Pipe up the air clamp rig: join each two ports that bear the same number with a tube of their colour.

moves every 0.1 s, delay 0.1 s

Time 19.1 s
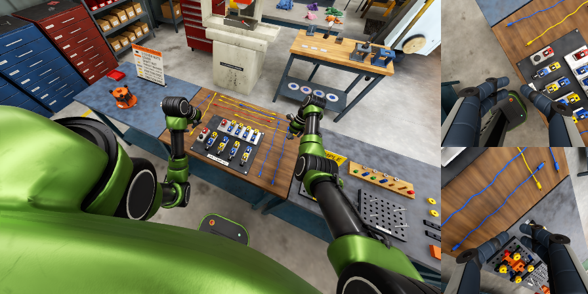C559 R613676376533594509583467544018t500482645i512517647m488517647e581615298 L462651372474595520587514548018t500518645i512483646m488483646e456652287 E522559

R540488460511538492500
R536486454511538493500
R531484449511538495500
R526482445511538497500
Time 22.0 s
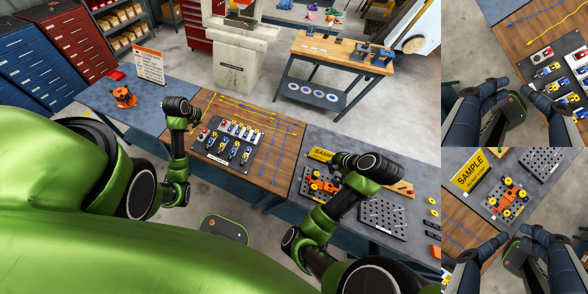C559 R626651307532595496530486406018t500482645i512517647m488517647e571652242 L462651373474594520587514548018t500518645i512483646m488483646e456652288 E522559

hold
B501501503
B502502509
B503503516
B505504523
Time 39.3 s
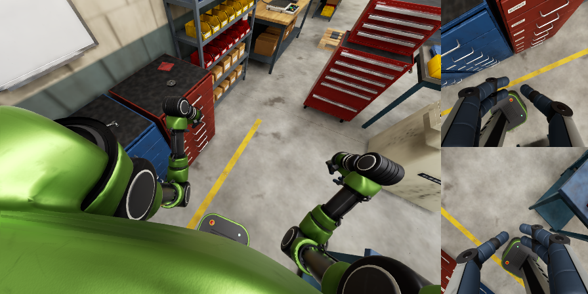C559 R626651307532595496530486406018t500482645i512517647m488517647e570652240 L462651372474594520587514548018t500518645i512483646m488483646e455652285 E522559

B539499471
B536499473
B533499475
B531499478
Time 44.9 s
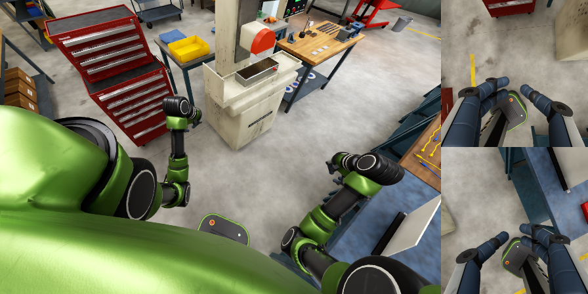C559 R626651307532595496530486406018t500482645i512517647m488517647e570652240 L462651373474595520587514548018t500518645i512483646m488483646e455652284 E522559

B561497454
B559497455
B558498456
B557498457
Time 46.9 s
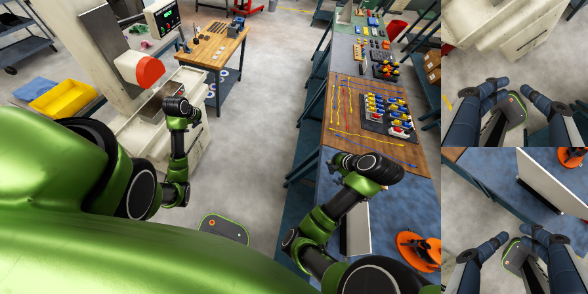C559 R626651307532595496530486406018t500482645i512517647m488517647e570652241 L462651372474594520587514548018t500518645i512483646m488483646e455652286 E522559

B519499486
B516500488
B513500490
B510500493
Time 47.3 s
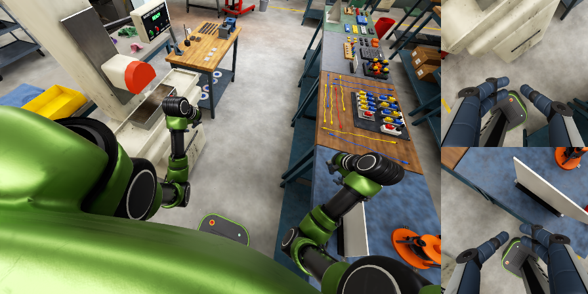C559 R626651307532595496530486406018t500482645i512517647m488517647e570652241 L462651372474594520587514548018t500518645i512483646m488483646e456652286 E522559

B507500495
B504500497
hold
B502500500
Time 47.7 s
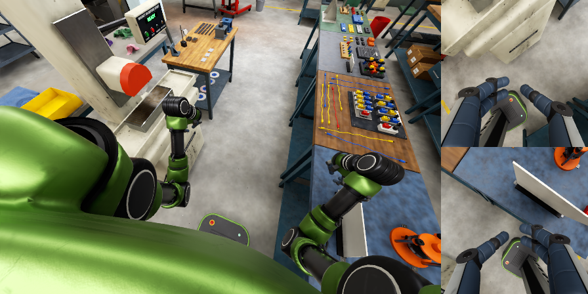C559 R626651307532595496530486406018t500482645i512517647m488517647e571652241 L462651372474594520587514548018t500518645i512483646m488483646e456652287 E522559

B505500500
B509500500
B512500500
B516500500
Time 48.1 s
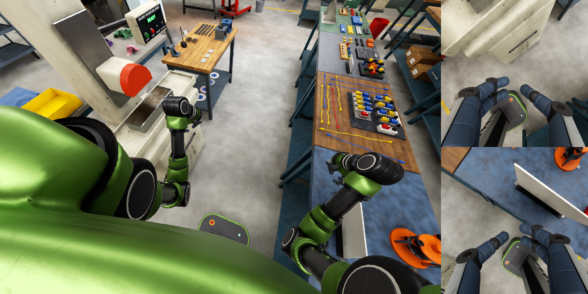C559 R626651308532595496530486406018t500482645i512517647m488517647e571652243 L462650373474594520587513548018t500518645i512483646m488483646e457652288 E522559

B519500500
B522500500
B524500500
B528500500
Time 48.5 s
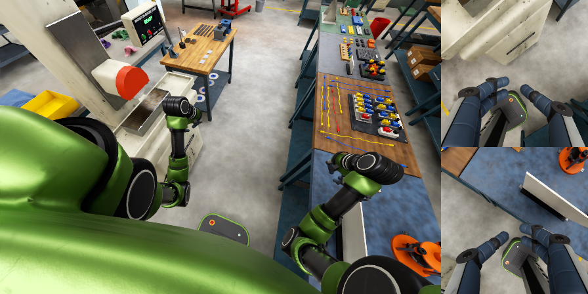C559 R626651307532595496530486406018t500482645i512517647m488517647e571652241 L462651373474594520587514548018t500518645i512483646m488483646e456652287 E522559

B531500500
B533500500
B536500500
B539500500
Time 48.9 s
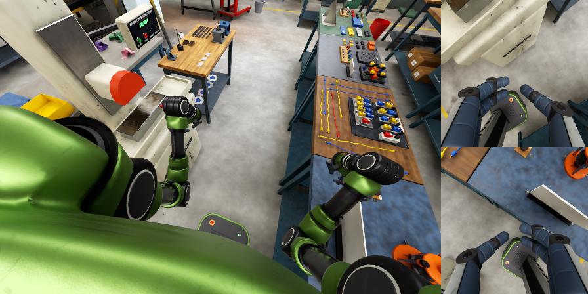C559 R626651307532595496530486406018t500482645i512517647m488517647e571652241 L462651373474594520587514548018t500518645i512483646m488483646e456652287 E522559

B542500500
B544500500
B546500500
B548500500
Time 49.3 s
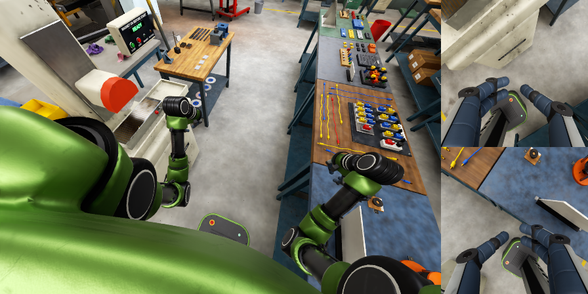C559 R626651307532595496530486406018t500482645i512517647m488517647e570652240 L462651373474594520587514548018t500518645i512483646m488483646e456652286 E522559

B551500500
B553500500
B555500500
B556500500
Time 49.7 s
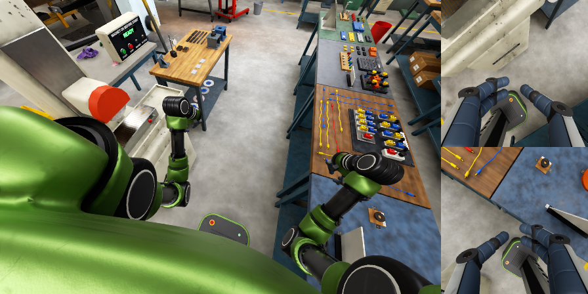C559 R626651307532595496530486406018t500482645i512517647m488517647e570652240 L462651373474594520587514548018t500518645i512483646m488483646e455652286 E522559

B558500500
B559500500
B560500500
B561500500
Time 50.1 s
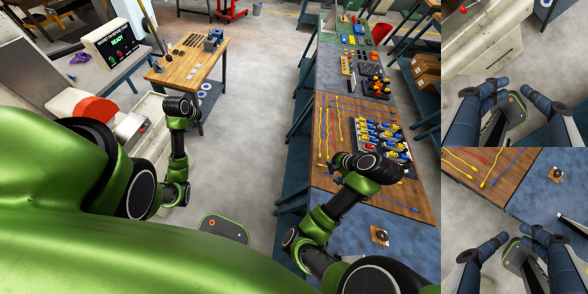C559 R626651307532595496530486406018t500482645i512517647m488517647e570652239 L462651373474594520587514548018t500518645i512483646m488483646e455652285 E522559

B563500500
B564500500
B564500500
B564500500
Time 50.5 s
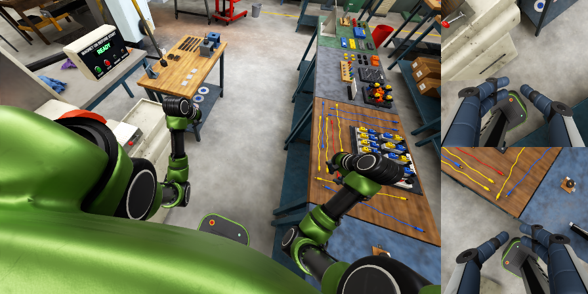C559 R626651307532595496530486406018t500482645i512517647m488517647e571652242 L462651373474594520587514548018t500518645i512483646m488483646e457652288 E522559

B564500500
B565500500
B565500500
B565500500
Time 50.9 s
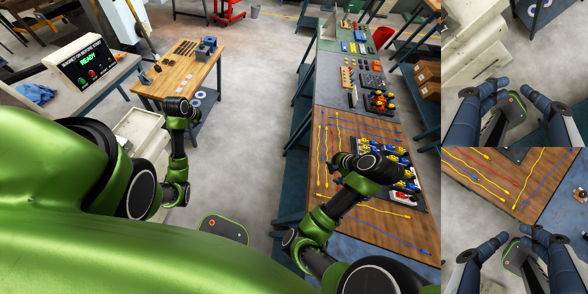C559 R626651307532595496530486406018t500482645i512517647m488517647e571652242 L462651373474594520587514548018t500518645i512483646m488483646e456652288 E522559

B564500500
B563500500
B562500500
B562500500
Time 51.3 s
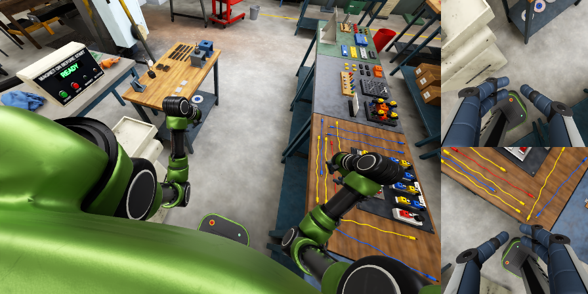C559 R626651307532595496530486406018t500482645i512517647m488517647e571652242 L462651373474594520587514548018t500518645i512483646m488483646e456652287 E522559

B561500500
B560500500
B558500500
B557500500
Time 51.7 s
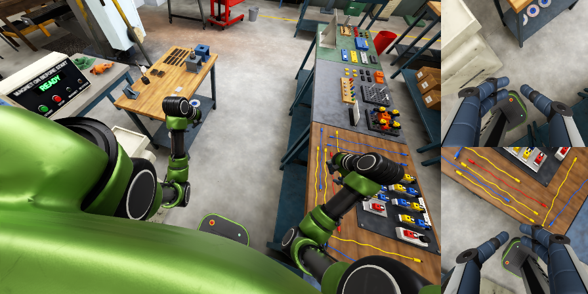C559 R626651307532595496530486406018t500482645i512517647m488517647e570652239 L462651373474594520587514548018t500518645i512483646m488483646e455652285 E522559

B555500500
B553500500
B551500500
B550500500
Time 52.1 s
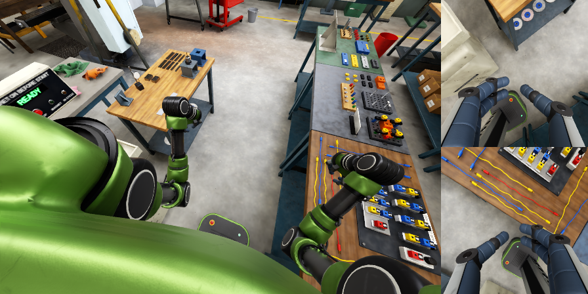C559 R626651307532595496530486406018t500482645i512517647m488517647e570652239 L462651372474594520587514548018t500518645i512483646m488483646e455652285 E522559

B548500500
B545500500
B542500500
B540500500
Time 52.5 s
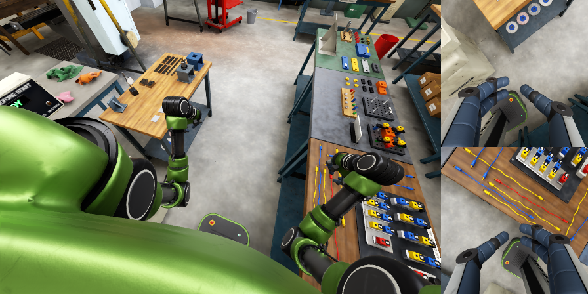C559 R626651307532595496530486406018t500482645i512517647m488517647e570652239 L462651372474595520587514548018t500518645i512483646m488483646e455652285 E522559

B537500500
B534500500
B531500500
B529500500
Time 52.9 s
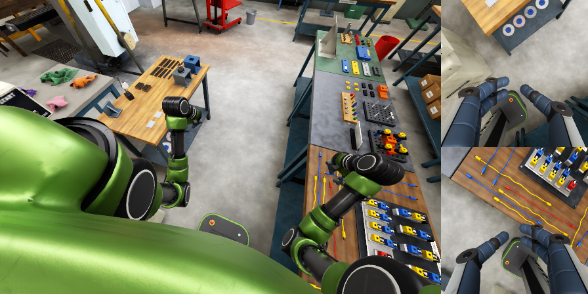C559 R626651307532595496530486406018t500482645i512517647m488517647e570652240 L462651372474594520587514548018t500518645i512483646m488483646e456652286 E522559

B526500500
B523500500
B519500500
B516500500
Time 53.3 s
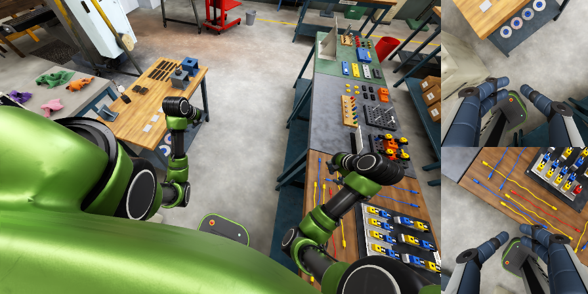C559 R626651307532595496530486406018t500482645i512517647m488517647e571652241 L462651372474595520587514548018t500518645i512483646m488483646e456652287 E522559

B513500500
B510500500
B507500500
hold
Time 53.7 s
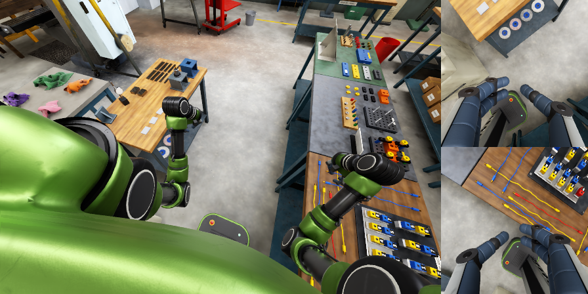C559 R626651307532595496530486406018t500482645i512517647m488517647e571652241 L462651372474594520587514548018t500518645i512483646m488483646e456652287 E522559

B502500498
B502501493
B503502487
B504502480
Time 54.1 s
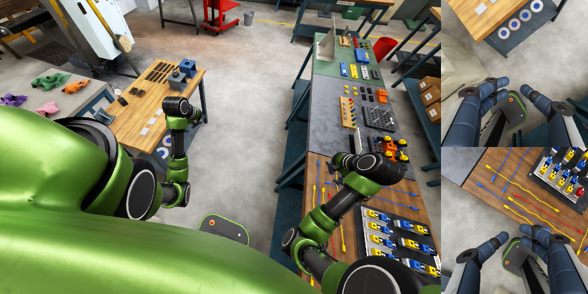C559 R626651307532595496530486406018t500482645i512517647m488517647e571652242 L462650373474594520587514548018t500518645i512483646m488483646e456652288 E522559

B506503472
B508504465
B510505459
B511505454
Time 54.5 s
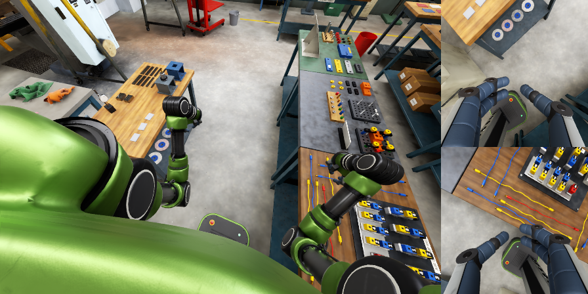C559 R626651307532595496530486406018t500482645i512517647m488517647e571652242 L462651373474594520587514548018t500518645i512483646m488483646e456652288 E522559

B512506448
B513506442
B515506437
B516507433
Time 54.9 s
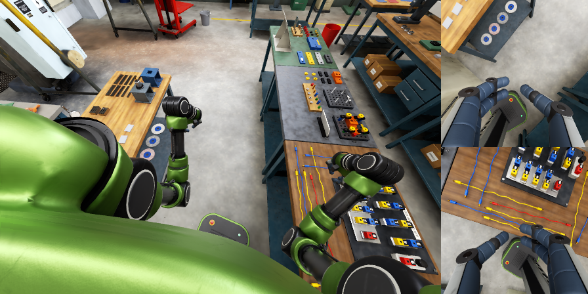C559 R626651307532595496530486406018t500482645i512517647m488517647e571652243 L462651373474595520587514548018t500518645i512483646m488483646e455652286 E522559

B517508429
B517508424
B518508421
B519508419
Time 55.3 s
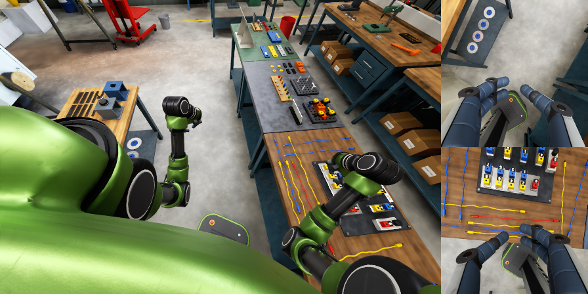C559 R626651307532595496530486406018t500482645i512517647m488517647e571652243 L462651373474595520587514548018t500518645i512483646m488483646e455652285 E522559

B520509417
B520509414
B520509413
B520508413
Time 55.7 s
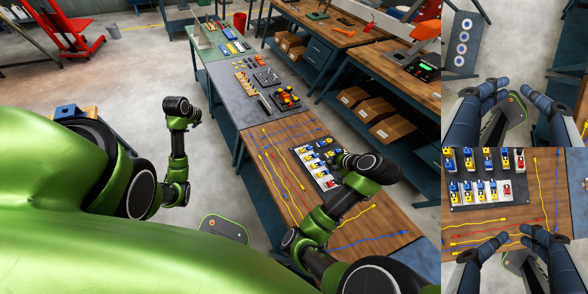C559 R626651307532595496530486406018t500482645i512517647m488517647e571652243 L462651373474595520587514548018t500518645i512483646m488483646e455652285 E522559

B520508414
B520509414
B520509415
B520509417
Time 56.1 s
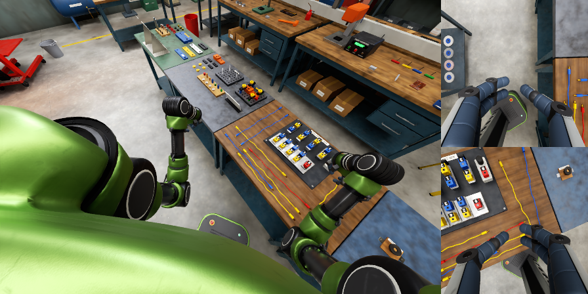C559 R626651307532595496530486406018t500482645i512517647m488517647e571652243 L462651373474594520587514548018t500518645i512483646m488483646e455652285 E522559

B519508419
B518508422
B517508425
B517507429
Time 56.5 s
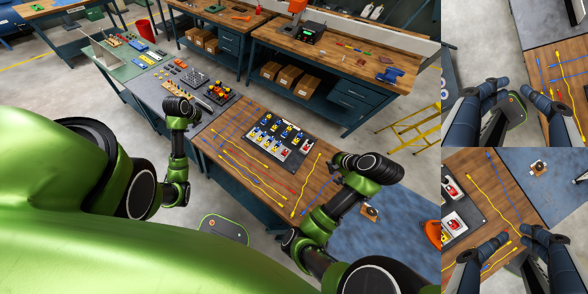C559 R626651307532595496530486406018t500482645i512517647m488517647e571652242 L462651373474595520587514548018t500518645i512483646m488483646e457652287 E522559

B516507433
B514506439
B513506444
B512506449
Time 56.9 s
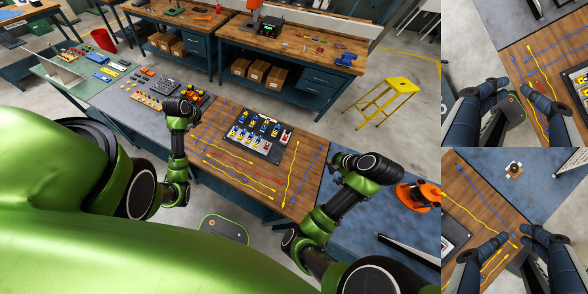C559 R626651307532595496530486406018t500482645i512517647m488517647e571652242 L462651372474594520587514548018t500518645i512483646m488483646e455652286 E522559

B510505454
B509504461
B507504468
B506503474
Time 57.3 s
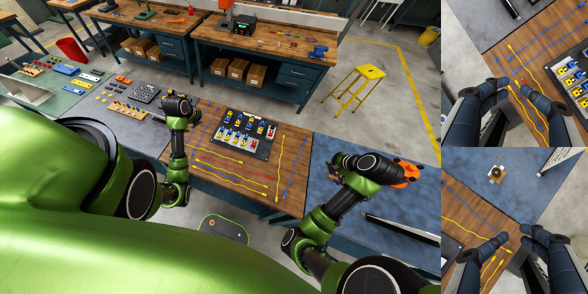C559 R626651307532595496530486406018t500482645i512517647m488517647e571652242 L462651373474594520587514548018t500518645i512483646m488483646e456652287 E522559

B504502481
B503501488
B501501495
hold
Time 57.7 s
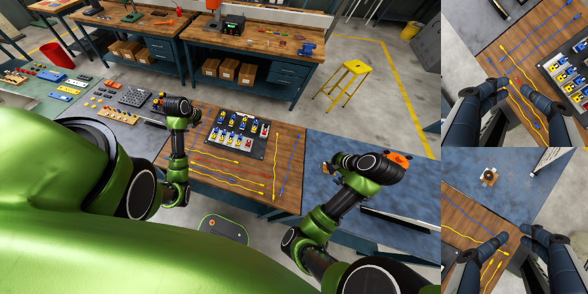C559 R626651307532595496530486406018t500482645i512517647m488517647e571652242 L462651373474594520587514548018t500518645i512483646m488483646e456652287 E522559

hold
R499500494500502499500 L508501496502500503500
R499501489499505498500 L520502493503500506500
R499503480498510496500 L538505488506500511500
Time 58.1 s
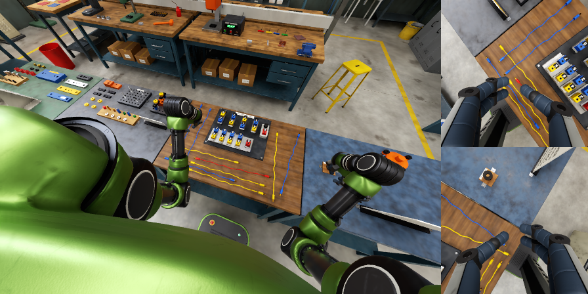C559 R626651306533594496529486405018t500482645i512517647m488517647e571652242 L463651372473594521587515548018t500518645i512483646m488483646e457652287 E522559

R498505472498513494500 L553506483508501515500
R498505466498516493500 L564507477511501518500
R497505463497517492500 L569505474513502519500
R497505462497518492500 L570506472514502519500
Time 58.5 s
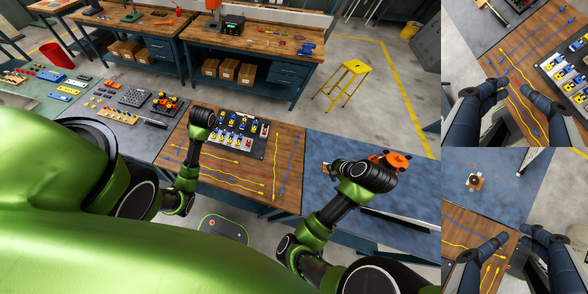C559 R625652298537592488514482403018t500482645i512517647m488517647e566653236 L480653367457586529583525549018t500518645i512483646m488483646e460653281 E522559

R497505462496518492500 L570507472514502518500
R497505463497517493500 L570508472515501518500
R497505464497517493500 L570507472516501518500
R497505465497517493500 L568506471517500517500
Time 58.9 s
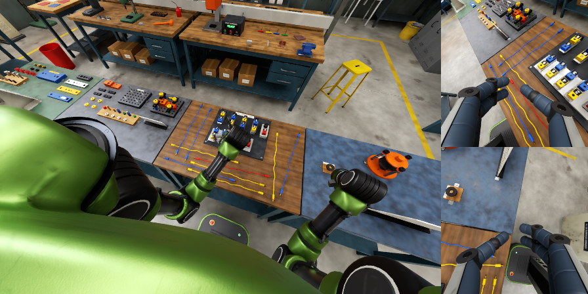C559 R625654285542588477492478403018t500482645i512517647m488517647e559654228 L503655359441569542578534553018t500518645i512483646m488483646e465653277 E522559

R497505466497516493500 L563504470517501516500
R497503472497513494500 L551502474514501513500
R497502479498509495500 L537501480511501510500
R498500487499506497500 L520500488
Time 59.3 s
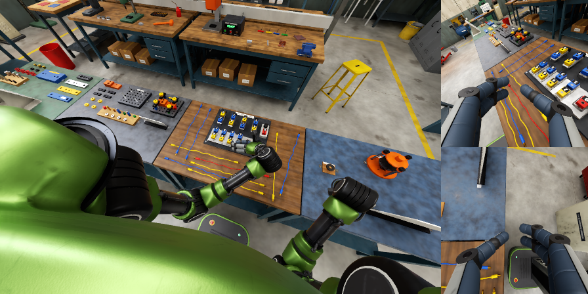C559 R624656275543584467474477406018t500482645i512517647m488517647e553654221 L522656351431548553572538559018t500518645i512483646m488483646e474652276 E522559

R498500494499503498500 L508500495503500502500
hold
R498499500
hold
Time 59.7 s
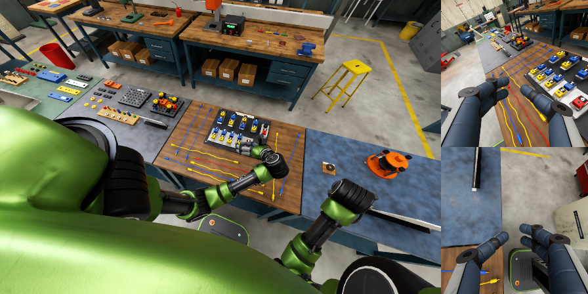C559 R624656273544583465470476408018t500482645i512517647m488517647e551654218 L526656349429544555570538560018t500518645i512483646m488483646e477651276 E522559

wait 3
L498500499
L498500500
hold
hold
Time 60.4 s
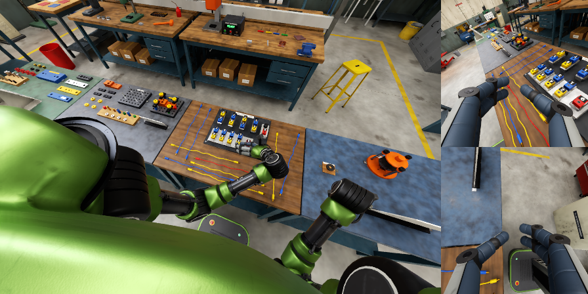C559 R624656273544583465470476408018t500482645i512517647m488517647e551654218 L526656349429544555570538560018t500518645i512483646m488483646e477651276 E522559

hold
hold
B503503508
B507508523
B511515541
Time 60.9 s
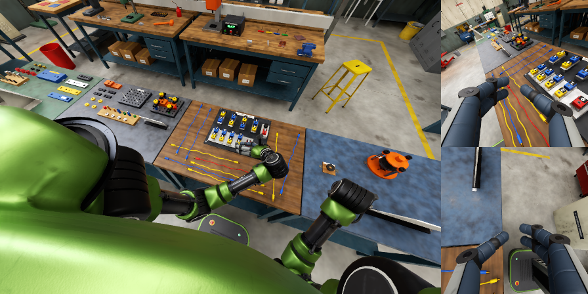C559 R624656273544583465470476408018t500482645i512517647m488517647e551654219 L526656349429544555570538560018t500518645i512483646m488483646e476651277 E522559

B514520555
B517524564
L496501502 B518526569
B518526569
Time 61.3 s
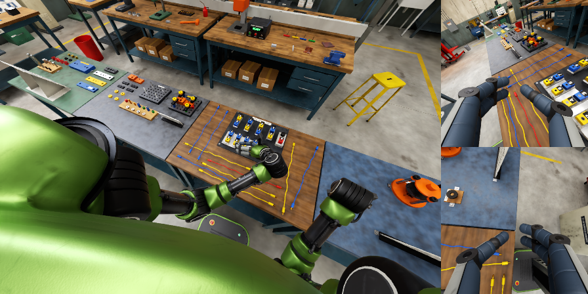C559 R623656273544583465470476407018t500482645i512517647m488517647e551654219 L525656350429544555570538560018t500518645i512483646m488483646e476651277 E522559

B516524564
B514520555
B511516542
B507509526
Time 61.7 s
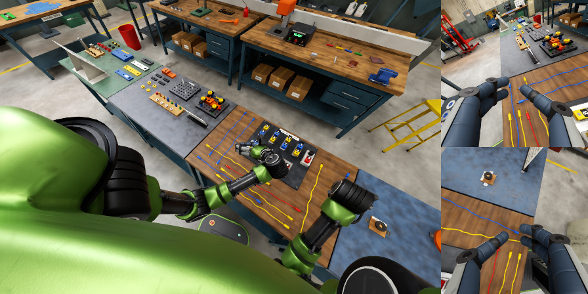C559 R624656272544583464470476408018t500482645i512517647m488517647e552654217 L526656348429544555571538560018t500518645i512483646m488483646e477651275 E522559

hold
hold
hold
hold
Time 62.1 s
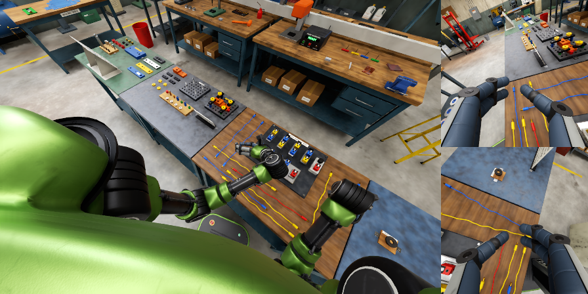C559 R624656272544582464470476408018t500482645i512517647m488517647e552654217 L526656348429544555571538560018t500518645i512483646m488483646e478651275 E522559

hold
hold
hold
hold
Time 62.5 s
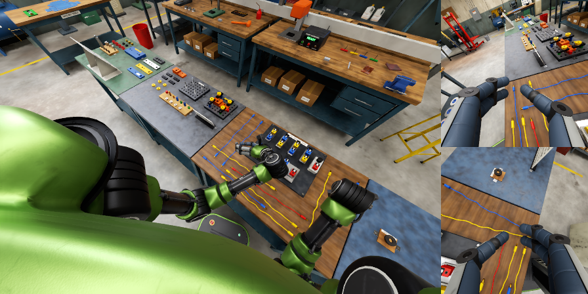C559 R624656273544583465470476408018t500482645i512517647m488517647e551654219 L526656349429544555570538560018t500518645i512483646m488483646e477651276 E522559

hold
hold
hold
hold
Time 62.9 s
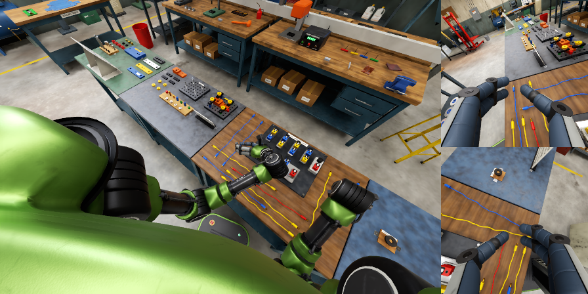C559 R624656273544583465470476408018t500482645i512517647m488517647e551654218 L526656349429544555570538560018t500518645i512483646m488483646e477651276 E522559

hold
hold
R499503499e500503500 L499503499e500503500
R499508499e500509500 L499508499e500508500
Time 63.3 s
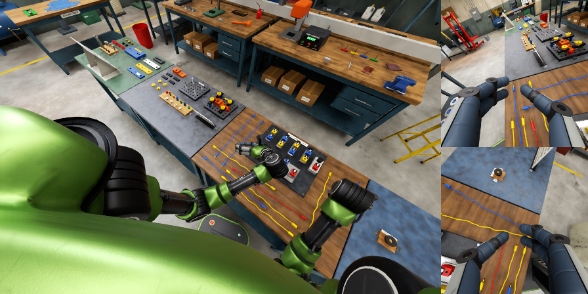C559 R624656273544583465470476408018t500482645i512517647m488517647e552654218 L526656349429544555570538560018t500518645i512483646m488483646e477651276 E522559

R499514499e500515500 L499514499e500515500
R499520499e500521500 L499520499e500521500
R499526499e499525499 L499526499e499525500
R498532499e498527497 L499532499e499527499
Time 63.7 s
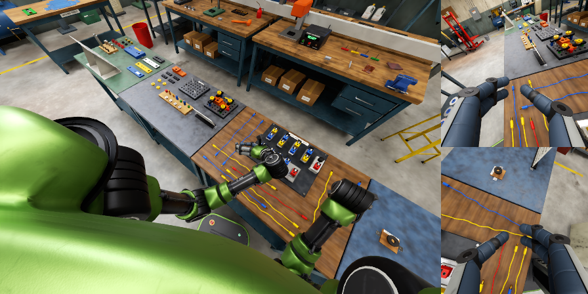C559 R624656273544583465470476408018t500482645i512517647m488517647e551655218 L526656349429544555570538560018t500518645i512483646m488483646e477652276 E522559

R498532499e498527497 L498533499e499528500
R498530499e499527499 L498530499e499528500
R499527499e500527500 L498527499e500527500
R499525499e501527501 L499525500e501527500
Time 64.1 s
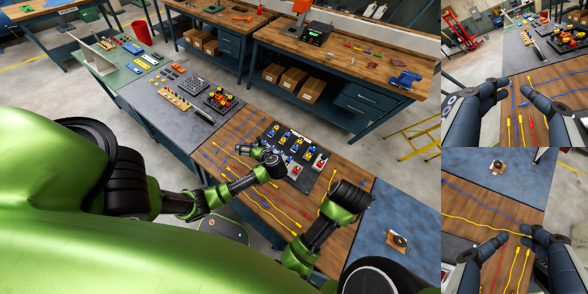C559 R624658273544583465470476408018t500482645i512517647m488517647e551655217 L526658349429544555570538560018t500518645i512483646m488483646e476652276 E522559

R499526500e501527501 L499526500e501527500
R499527500e500527500 L499527500e501527500
R499526500e500527500 L499526499e500527500
R499525499e501527501 L499525499e500527500
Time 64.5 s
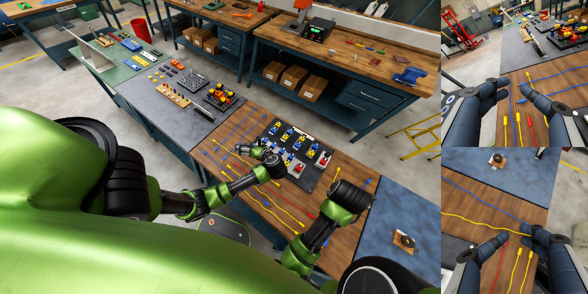C559 R624658273544583465470476408018t500482645i512517647m488517647e551655217 L526658349429544555570538560018t500518645i512483646m488483646e476652276 E522559

R499525499e500527501 L499526499e500527500
R499525499e501527501 L499525499e501527500
R499526499e500527500 L499526499e500527500
R499526499e500527500 L499526499e500527500
